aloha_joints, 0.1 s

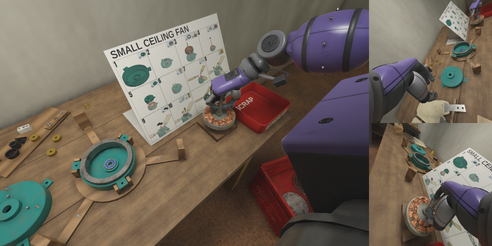R joints 71 98 -67 104 131 -43 -70, 391 -401 83, 3 3 -100, 61 79 5, 1, tips 17 35 107, 18 58 109, 6 44 64, -10 42 56. L joints 105 83 -61 107 107 -72 -21, 462 327 263, 0 0 -100, -70 71 0, 28, tips 15 -25 124, 23 -68 126, 6 -68 125, -10 -40 66. Torso joints 411. Base. Head -40 49. Camera 153 -51 487, 50 -42 -76, -65 -76 0
[1.841, 1.441, -1.057, 1.863, 1.862, -1.263, -0.368, 0.30, 0.015, -0.025, 0.124, 0.023, -0.068, 0.126, 0.006, -0.068, 0.125, -0.010, -0.040, 0.066, 1.233, 1.704, -1.164, 1.817, 2.282, -0.744, -1.214, 0.01, 0.017, 0.035, 0.107, 0.018, 0.058, 0.109, 0.006, 0.044, 0.064, -0.010, 0.042, 0.056, 0.411, 0.000, 0.000, 0.000, -0.705, 0.859]

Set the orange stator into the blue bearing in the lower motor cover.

[1.839, 1.444, -1.058, 1.863, 1.864, -1.260, -0.371, 0.30, 0.015, -0.024, 0.124, 0.023, -0.069, 0.125, 0.006, -0.069, 0.125, -0.010, -0.041, 0.066, 1.251, 1.722, -1.065, 1.913, 2.186, -0.783, -1.027, 0.00, 0.023, 0.064, 0.083, 0.026, 0.028, 0.083, 0.006, 0.045, 0.063, -0.010, 0.043, 0.056, 0.411, 0.000, 0.000, 0.000, -0.704, 0.859]
